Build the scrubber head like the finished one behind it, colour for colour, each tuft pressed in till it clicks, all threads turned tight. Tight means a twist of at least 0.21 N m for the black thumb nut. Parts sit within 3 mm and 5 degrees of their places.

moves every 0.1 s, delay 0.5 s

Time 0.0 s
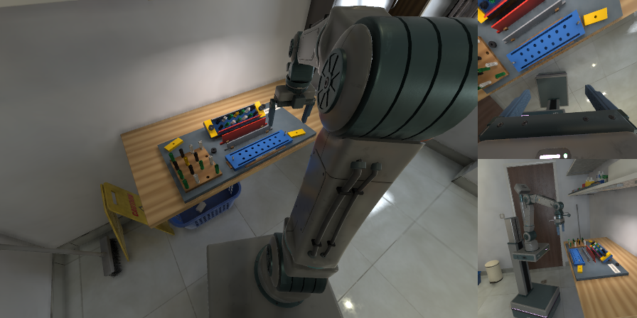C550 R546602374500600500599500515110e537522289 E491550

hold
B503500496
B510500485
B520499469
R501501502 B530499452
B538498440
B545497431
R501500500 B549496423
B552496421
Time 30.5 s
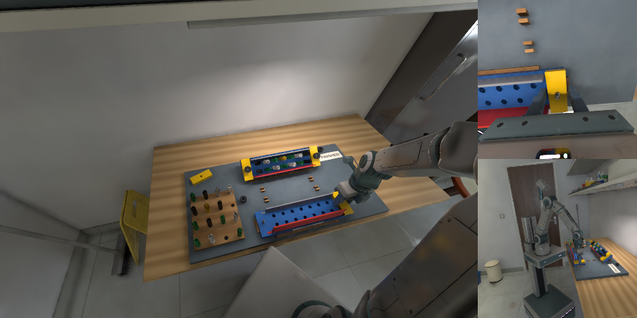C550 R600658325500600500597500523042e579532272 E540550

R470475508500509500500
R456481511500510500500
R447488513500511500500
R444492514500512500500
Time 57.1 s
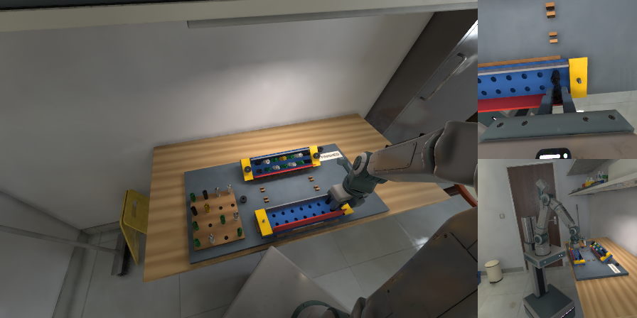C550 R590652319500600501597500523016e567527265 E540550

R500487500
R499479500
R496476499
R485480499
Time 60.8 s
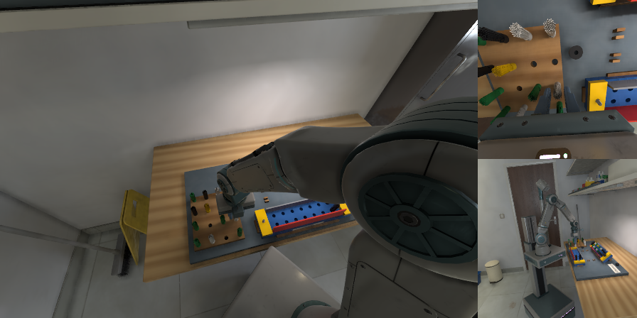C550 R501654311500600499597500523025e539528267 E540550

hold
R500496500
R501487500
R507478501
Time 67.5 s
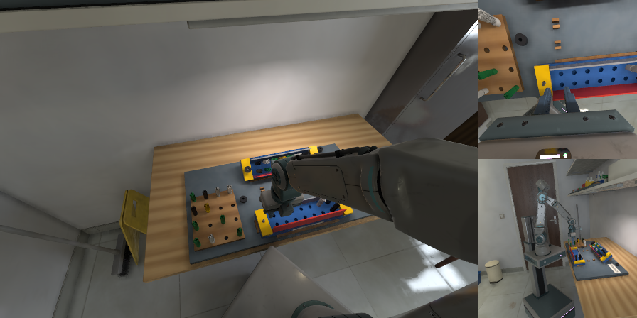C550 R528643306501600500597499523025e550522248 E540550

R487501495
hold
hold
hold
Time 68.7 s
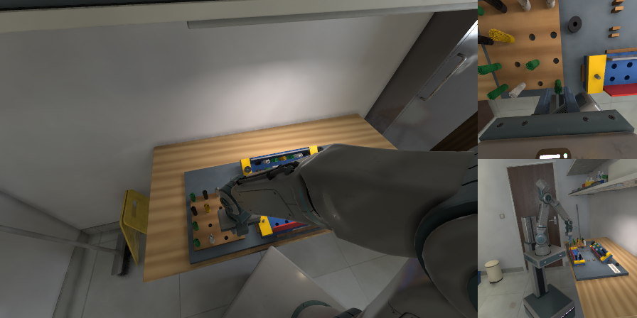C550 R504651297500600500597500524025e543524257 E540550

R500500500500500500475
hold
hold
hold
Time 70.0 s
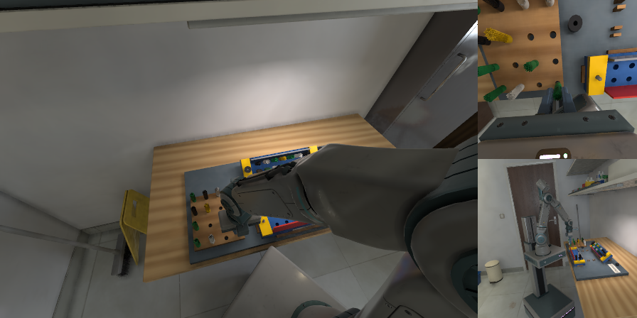C550 R507646298500600500597500524016e545523254 E540550

R553492513
R553494513
R554495513
R554496513
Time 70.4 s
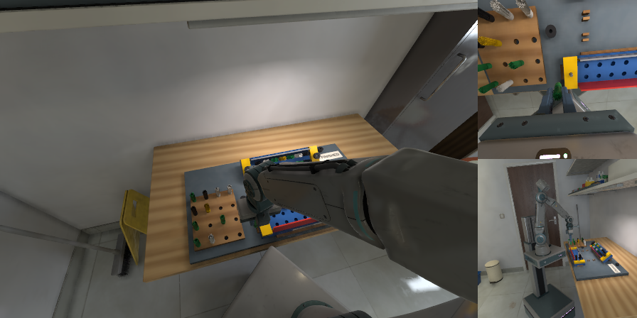C550 R524638303500600500597500524016e550521242 E540550

R554497513
R554499513
R554501514
R553504513
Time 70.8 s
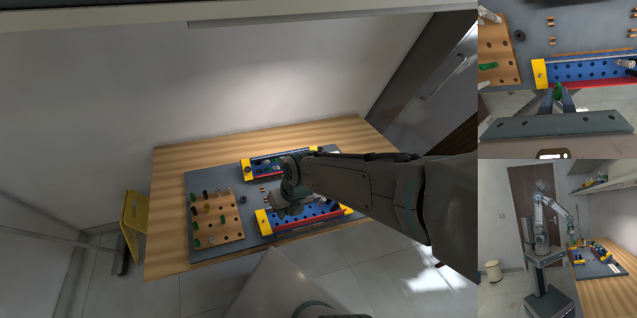C550 R546635308500600500597500524016e553520240 E540550

R546509511
R537513509
R523514506
R511512503
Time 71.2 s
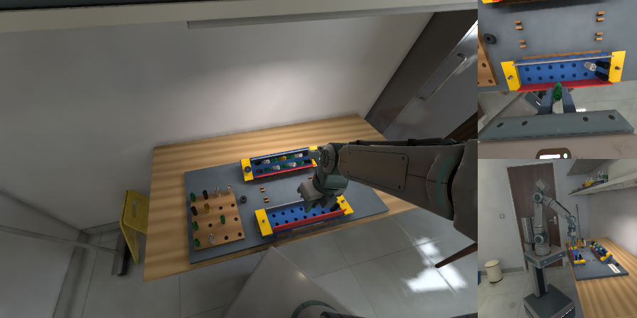C550 R567635313500600500597500524016e556521244 E540550

R503508501
R500505500
hold
hold
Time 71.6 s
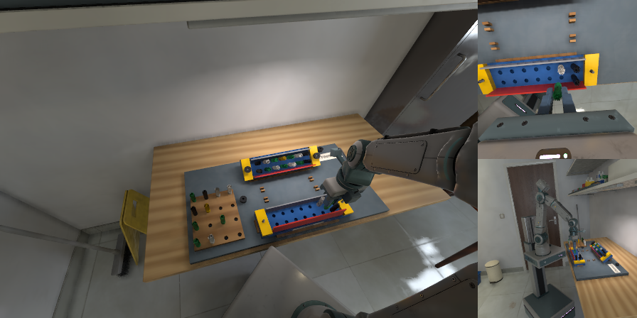C550 R581640316500600500597500524016e560523253 E540550

hold
R499508500e498502507
R499516500e499503513
R499519500
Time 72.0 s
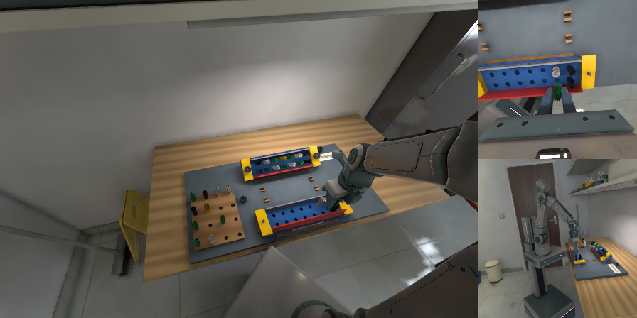C550 R581642317500600500597500524016e561523255 E540550

R500515499
R500512499
R499512500
R500515500
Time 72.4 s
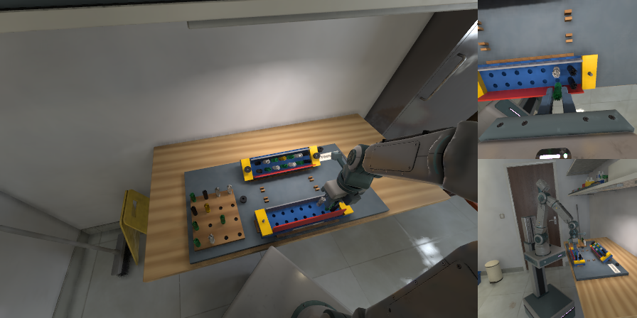C550 R581646317500600500597500524016e561524257 E540550

R500516500
R500512499
R499511499
R499506499
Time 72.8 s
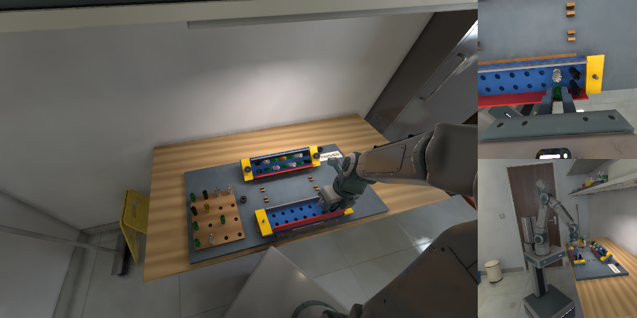C550 R580651316500600500597500524016e561525262 E540550

R499501499
R499500499
hold
hold
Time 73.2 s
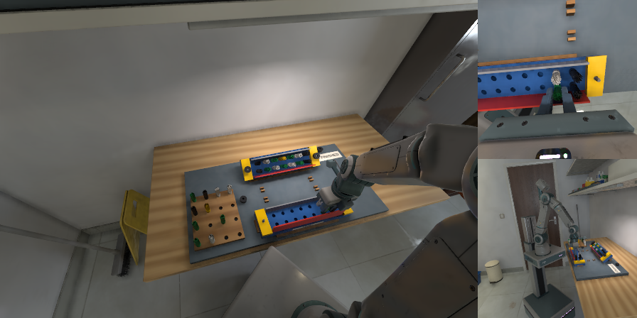C550 R581652317501600501597499524016e562526264 E540550

R499500499499500501510
R499500499499500501509
hold
hold
R500494500
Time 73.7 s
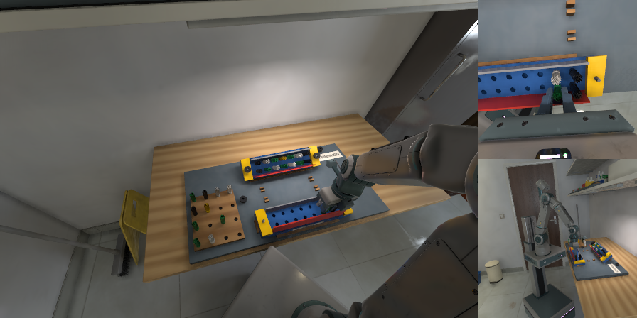C550 R581652317501600501597499524016e562525262 E540550

R500485500
R499476500
R498471499
R488474499
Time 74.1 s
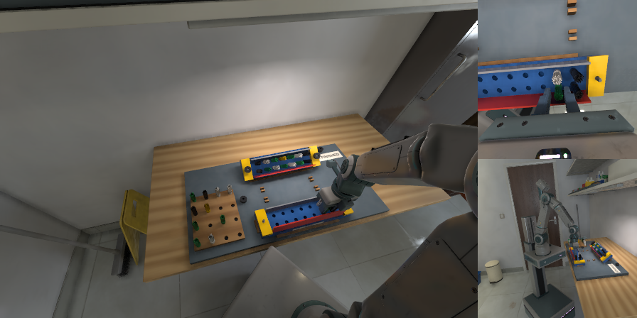C550 R580652316500600500597500524025e562525263 E540550

R472482498
R456492496
R447498495
R443501494
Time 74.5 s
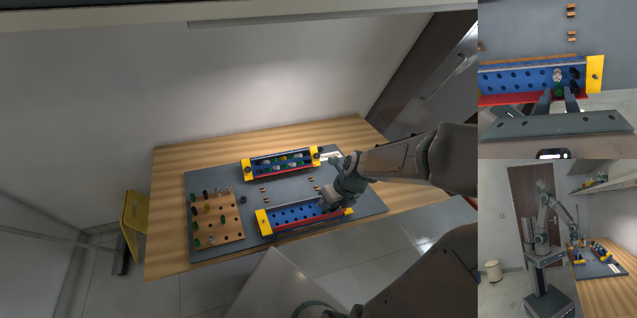C550 R580644316500600500597500524025e560523256 E540550

R442503495
R442504495500501500500
R442505495
R442505495
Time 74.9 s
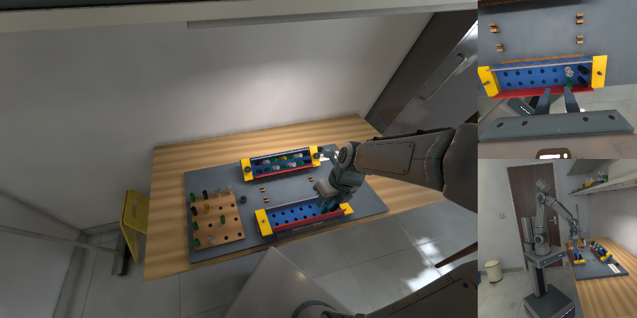C550 R565639315500600500597500524025e557522250 E540550

R442505495
R442505495
R442505495
R442505495
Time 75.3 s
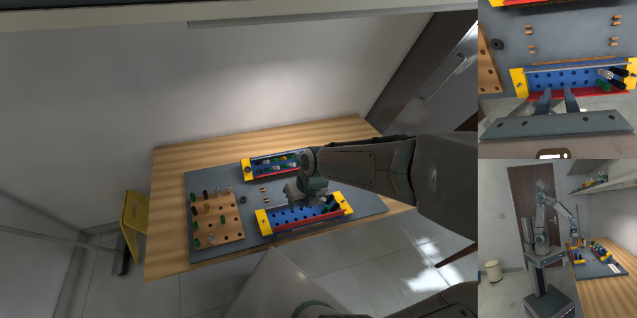C550 R545640313501600500597500523025e553522249 E540550

R442505495
R445505495
R450504496
R461503497
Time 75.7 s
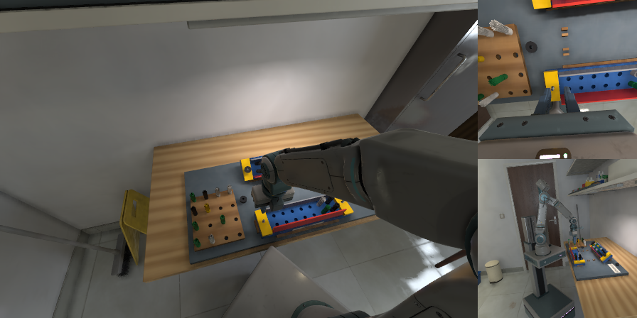C550 R521642311500600500597500523025e547523254 E540550

R473502498
R486501498
R494500499
hold
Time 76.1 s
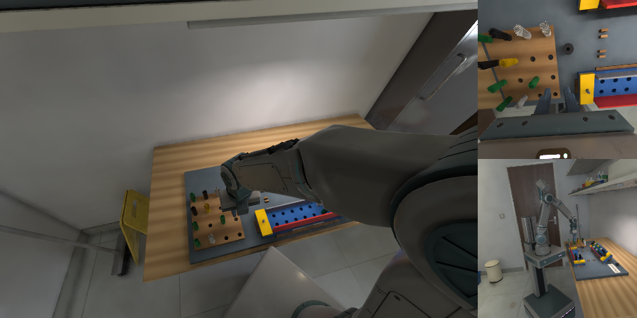C550 R499644309500600500597500523025e540526261 E540550

hold
R501510500e494502503
R501519500
R500523499
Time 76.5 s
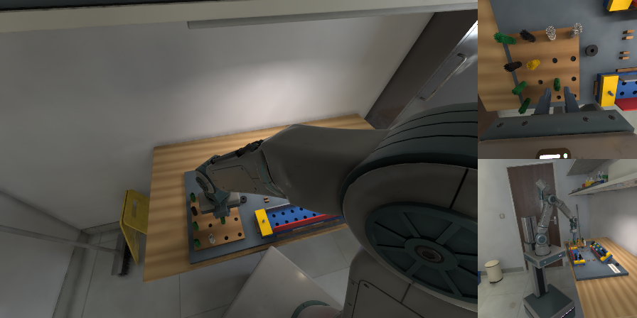C550 R489645308500600500597500523025e537527263 E540550

R500518500
R501511500
R501505500
hold
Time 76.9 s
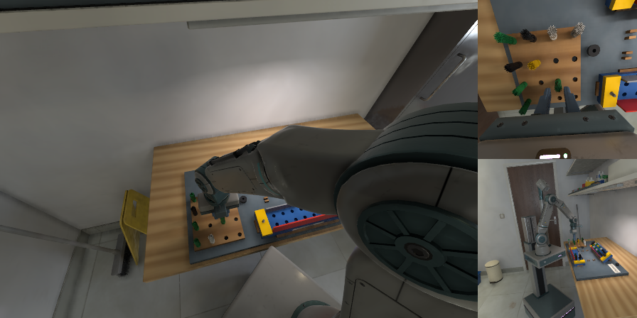C550 R489650308500600500597500523025e535528265 E540550

R500500500
R500500500500500500475
hold
hold
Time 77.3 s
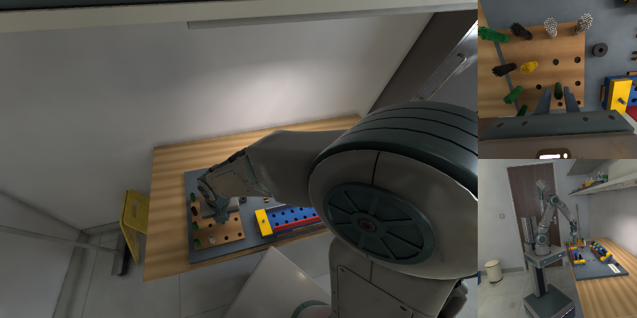C550 R489654308500600500597500523025e533530268 E540550

hold
R500498500
R500491500
R502482500
R512474502
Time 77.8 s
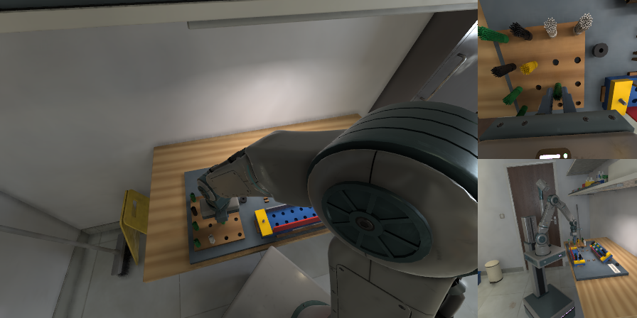C550 R489654308500600500597500523016e533530268 E540550

R524471504
R539474506
R548480507
R554487509
R555491509
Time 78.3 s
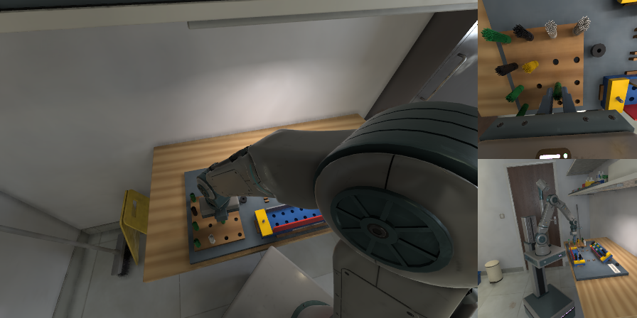C550 R491648308500600500597500523016e536527264 E540550

R555494510
R555495509
R555496510
R556498509
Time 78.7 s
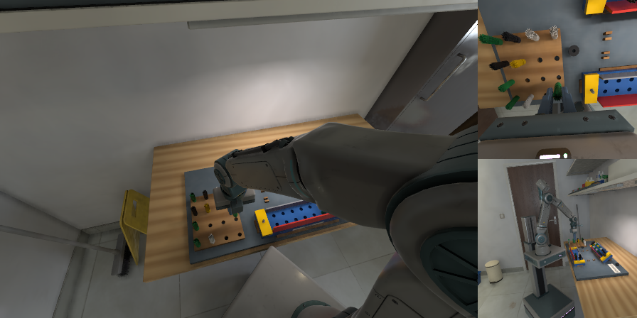C550 R505640311499600500597501523016e545523255 E540550

R556499510
R556500510
R555501510
R554503509
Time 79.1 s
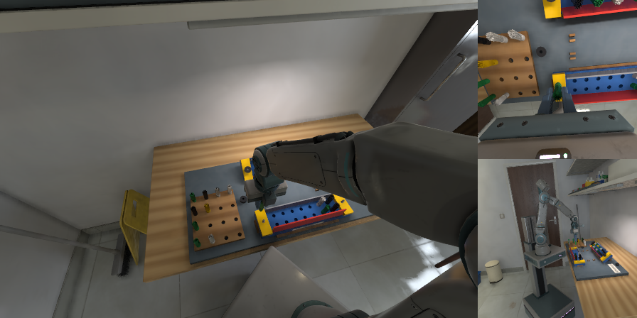C550 R530637315499600500597501523016e550522250 E540550

R549505508
R541508507
R527509505
R514510502
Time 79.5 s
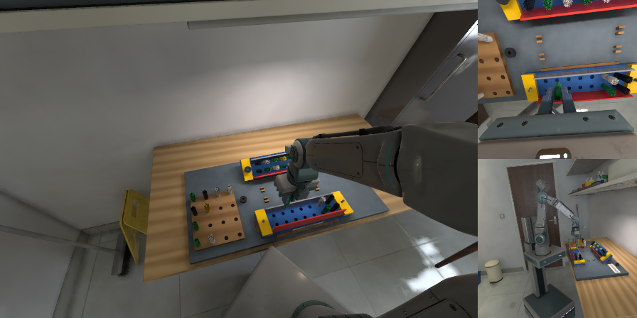C550 R552637319500600500597500523016e554522251 E540550

R505507501
R502505500
hold
hold
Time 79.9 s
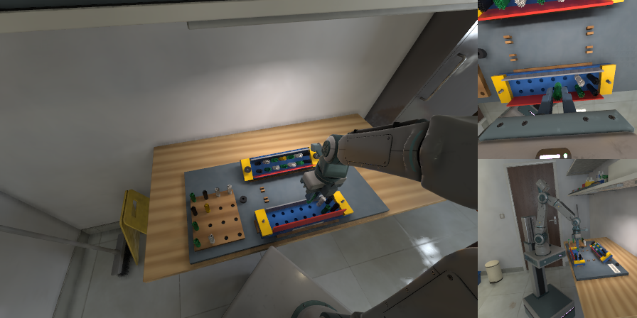C550 R569640322500600500597500523016e558523256 E540550

hold
R499507500
R498515499
R498518499
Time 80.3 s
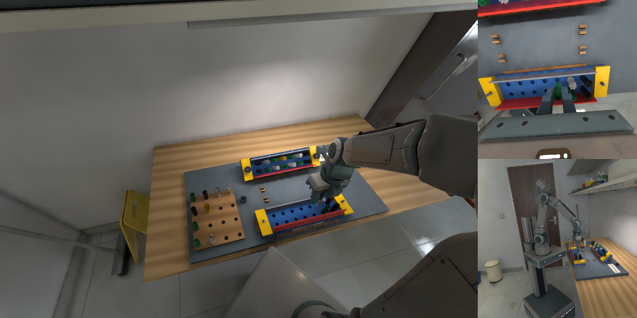C550 R570642322500600500597500523016e559524258 E540550

R499514500
R500512500
R500513500
R500515500
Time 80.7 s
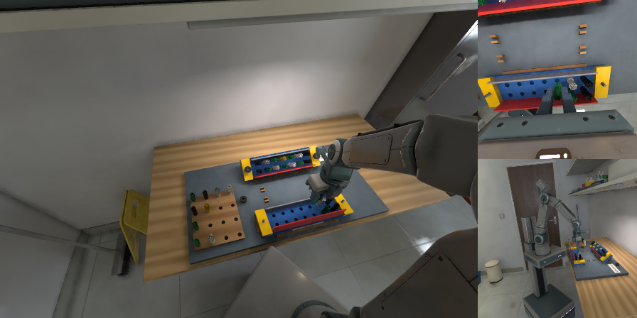C550 R570645322500600500597500523016e559524260 E540550

R500516500
R500512500
hold
R499506500
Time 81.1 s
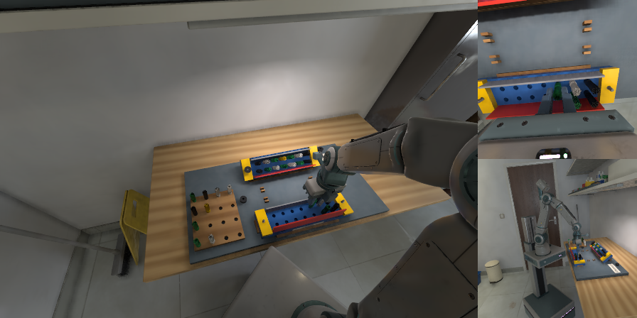C550 R570651322500600500597500523016e560526264 E540550

R499501499
R499500499
hold
hold
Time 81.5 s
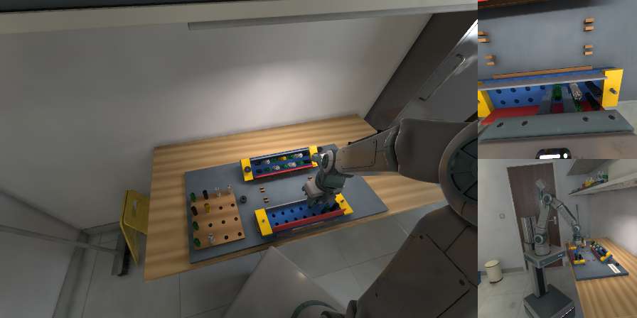C550 R570652323500600500597500523016e560526267 E540550

R499499499500500500510
R499499499500500500509
R500499500
hold
R501496501
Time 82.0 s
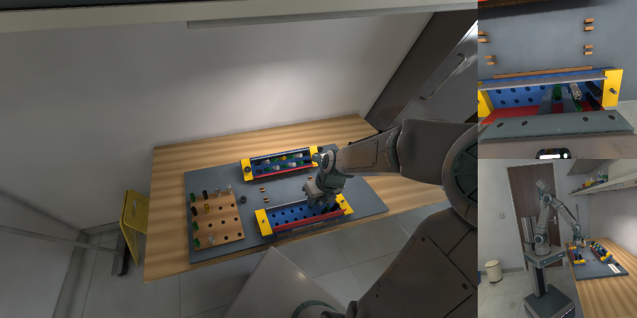C550 R570652322500600500597500523016e560526265 E540550

R500487500
R498479500
R496475500
R485480503
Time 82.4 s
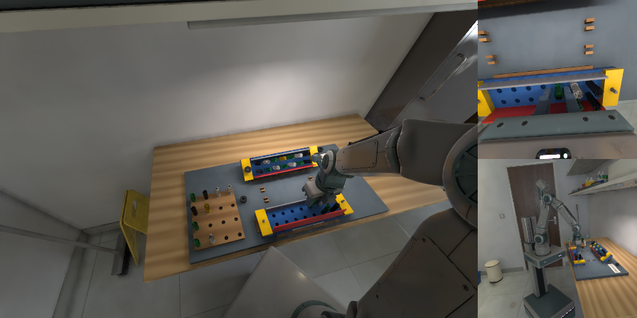C550 R570652322500600500597500523025e560526265 E540550

R470487506
R456495509
R449499510
R446501511
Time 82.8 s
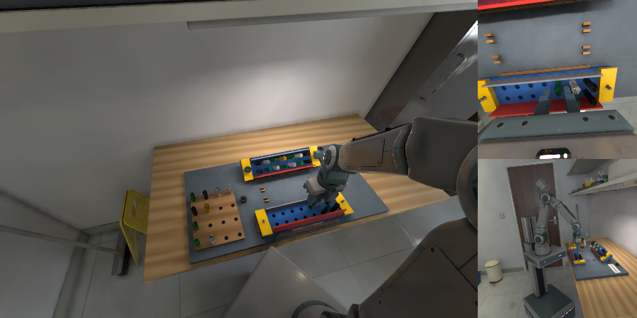C550 R569645322500600500597500523025e559524260 E540550

R445502512
R446503511
R446504511e481507516
R446504511
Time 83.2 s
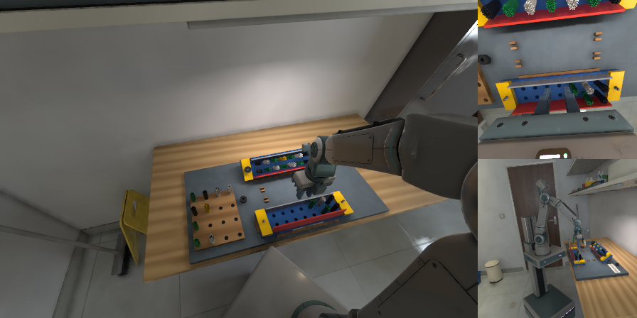C550 R554642325500600500597500523025e555524259 E540550

R445504511
R445504512
R446504512
R449503510500499500500
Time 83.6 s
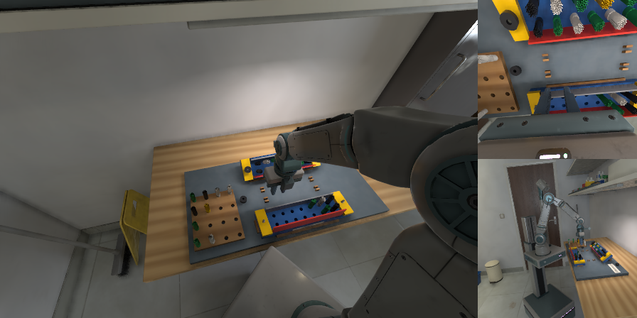C550 R532643330500600500597500523025e549526265 E540550

R454503509
R465502507
R476502505
R487501503
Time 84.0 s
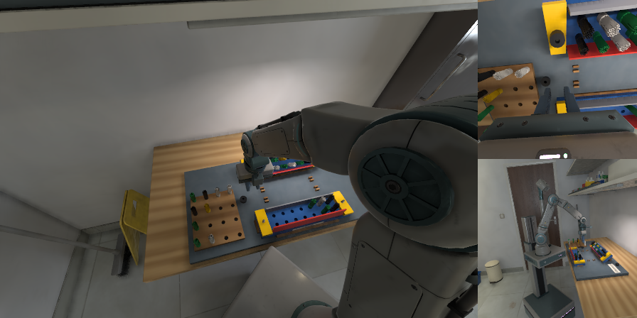C550 R508644335500600500597500523025e540530272 E540550

hold
hold
hold
hold
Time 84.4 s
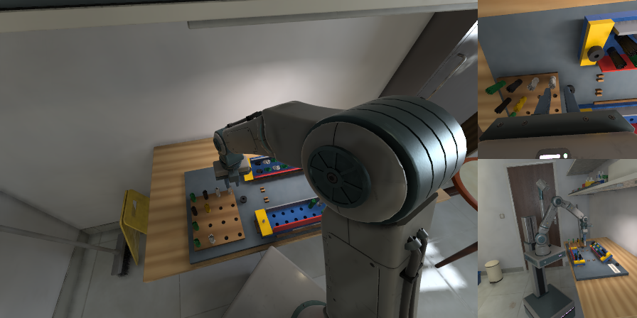C550 R495645337501600500597500523025e534534277 E540550

R501509500
R502517500
R502522500
R501517501
R500511500
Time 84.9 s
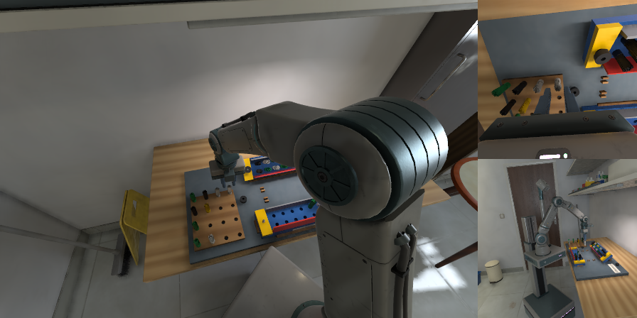C550 R494645338500600500597500523025e533534278 E540550

R500505500
hold
R500500500
R500500500500500500475
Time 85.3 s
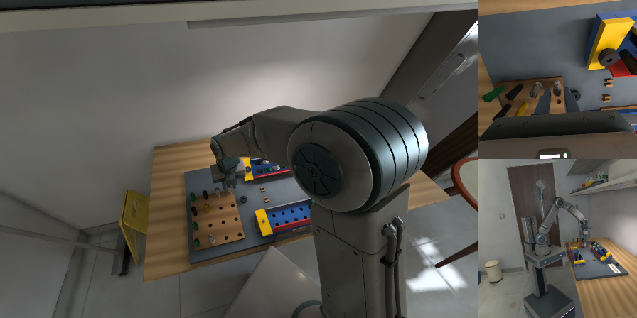C550 R495653338500600500597500523025e532537281 E540550

hold
hold
hold
R500498500
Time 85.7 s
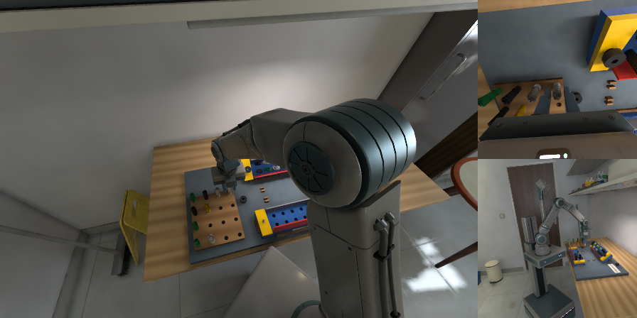C550 R494654338500600500597500523025e531537282 E540550

R500491500
R502482499
R511478496
R523480493
R539483489
